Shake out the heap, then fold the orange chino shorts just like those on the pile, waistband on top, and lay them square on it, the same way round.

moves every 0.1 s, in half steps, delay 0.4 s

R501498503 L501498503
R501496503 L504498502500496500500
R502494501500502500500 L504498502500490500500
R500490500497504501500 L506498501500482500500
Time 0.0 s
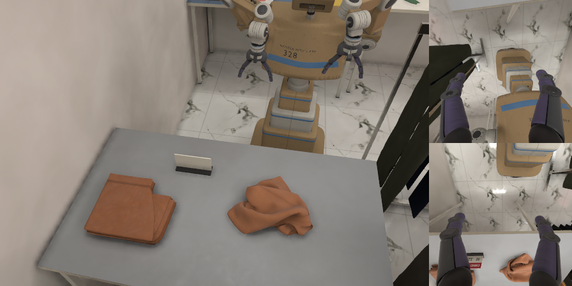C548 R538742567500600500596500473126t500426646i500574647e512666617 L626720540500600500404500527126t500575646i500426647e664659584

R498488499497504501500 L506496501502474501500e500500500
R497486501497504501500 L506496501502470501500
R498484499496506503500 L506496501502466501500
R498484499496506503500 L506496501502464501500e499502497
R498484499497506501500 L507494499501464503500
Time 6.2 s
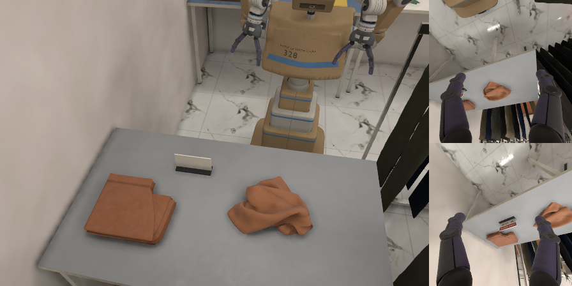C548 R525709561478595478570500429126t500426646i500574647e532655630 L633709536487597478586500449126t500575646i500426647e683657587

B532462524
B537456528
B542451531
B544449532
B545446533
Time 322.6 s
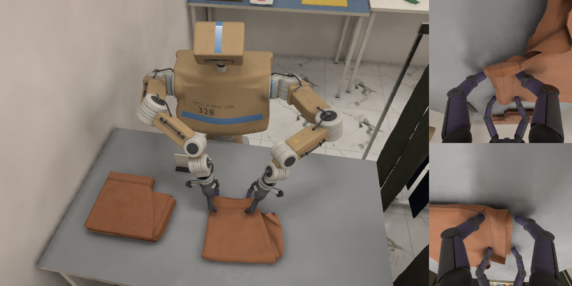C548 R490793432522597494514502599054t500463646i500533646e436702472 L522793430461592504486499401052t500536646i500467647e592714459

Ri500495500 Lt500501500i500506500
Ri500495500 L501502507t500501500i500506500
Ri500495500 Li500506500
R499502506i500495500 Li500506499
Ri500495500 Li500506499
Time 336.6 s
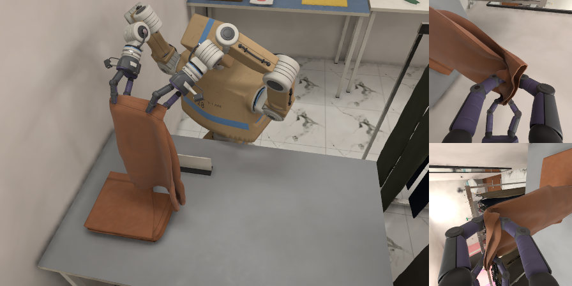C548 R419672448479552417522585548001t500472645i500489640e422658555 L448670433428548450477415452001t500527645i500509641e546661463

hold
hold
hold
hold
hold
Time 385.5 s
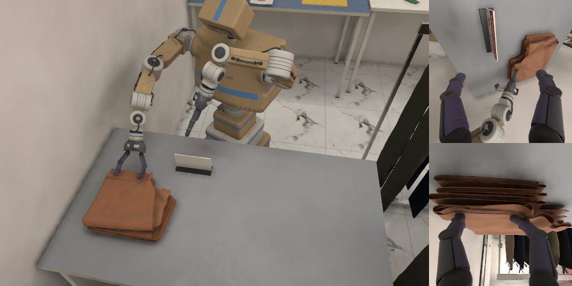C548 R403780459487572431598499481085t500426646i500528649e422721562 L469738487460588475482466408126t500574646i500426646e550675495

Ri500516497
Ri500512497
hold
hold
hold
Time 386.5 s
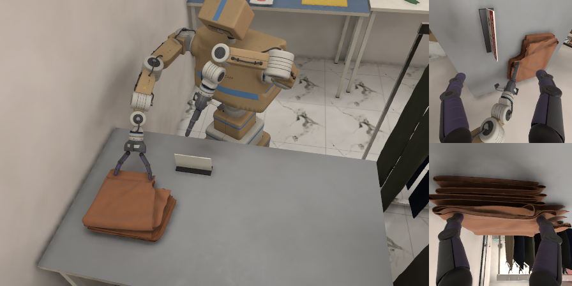C548 R404781459487572431598499481126t500423645i500576645e422721562 L469738487460588475482466408126t500574646i500426646e550675495

R503460515
R504460522
R507462531e471464526
R507466535
R507472538
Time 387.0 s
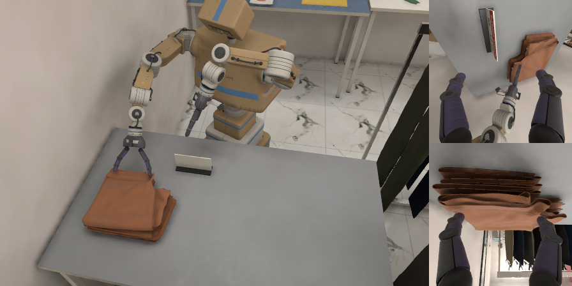C548 R404773460488572431598498481126t500425646i500577645e421717563 L469738487460588475482466408126t500574646i500426646e550674495

R508478533
R504484527
R503492515
hold
hold
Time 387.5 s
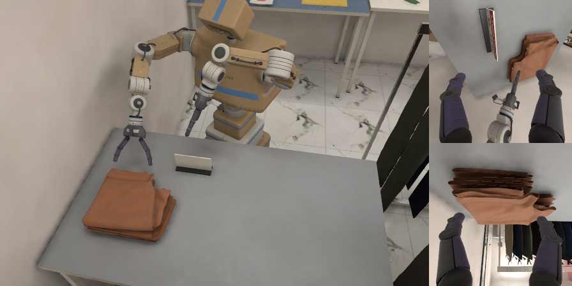C548 R406765467488572431598499481126t500425646i500577645e413708569 L469738487460588475482466408126t500574646i500426646e550675495

R501496503
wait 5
R502488510502500501500i500497501
R506476519504500500500
R509462530510500498500
R512456538513500498500i500499501
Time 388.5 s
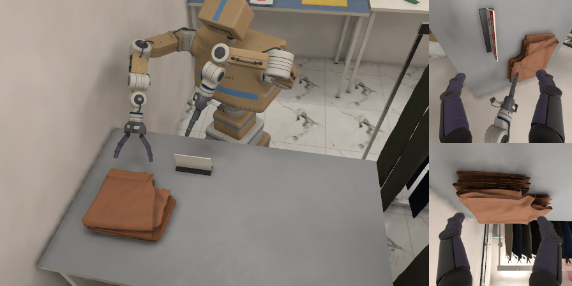C548 R406764469488572432598498481126t500425646i500577645e410706572 L469738487460588475482466408126t500574646i500426646e550675495

R511450544514500498500
R512446547514500498500
R514444548515500497500
R514444548515500497500
R512444547514500498500
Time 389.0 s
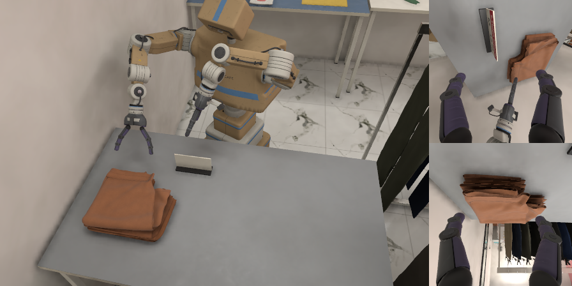C548 R407757475489576436598499481126t500425646i500574646e410700574 L469738487460588475482466408126t500574646i500426646e550675495

R513444545516500499500
R513446545517500498500
R515452541514500498500
R511462535510500498500
R507472526507500499500e522476500
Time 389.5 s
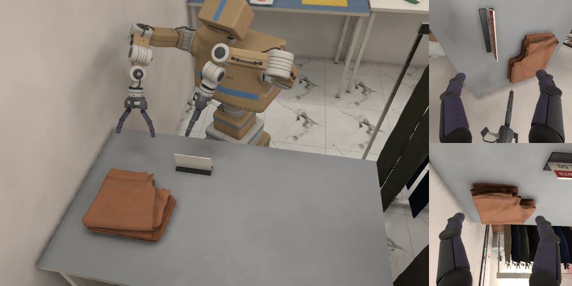C548 R410744487490584446598499481126t500425646i500574647e413690578 L469738487460588475482466408126t500574646i500426646e550675495

R503484515505500498500e519484498
hold
hold
hold
hold
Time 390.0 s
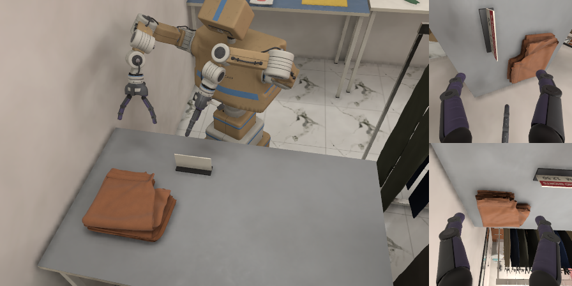C548 R412734495491589455598500481126t500425646i500574647e418682581 L469738487460588475482466408126t500574646i500426646e550675495

hold
hold
hold
hold
hold
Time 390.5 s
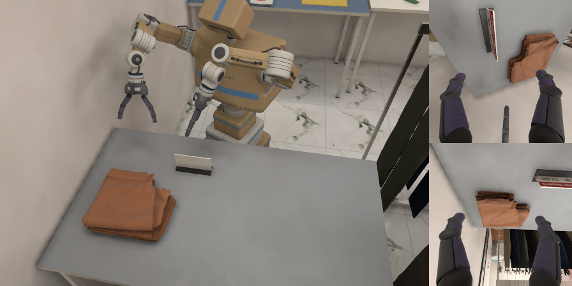C548 R413734495492589455598500481126t500425646i500574647e419681581 L469738487460588475482466408126t500574646i500426646e550675495

hold
hold
hold
hold
hold
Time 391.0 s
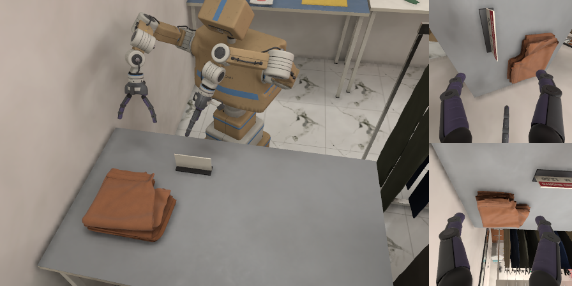C548 R413734495492589455598500481126t500425646i500574647e419681581 L469738487460588475482466408126t500574646i500426646e550674495

done
